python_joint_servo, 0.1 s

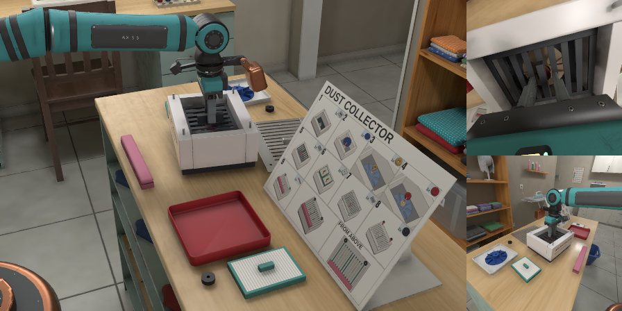R joints 26 12 85 0 83 7, 707 -315 101, 0 0 -100, 54 84 0, 32. Camera -144 -1240 775, 60 59 -54, 70 -71 1
arm.servo_j([0.455, 0.206, 1.490, 0.004, 1.442, 0.117])
arm.gripper.move(0.032)

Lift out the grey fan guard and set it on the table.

arm.servo_j([0.455, 0.206, 1.490, 0.005, 1.444, 0.117])
arm.gripper.move(0.000)
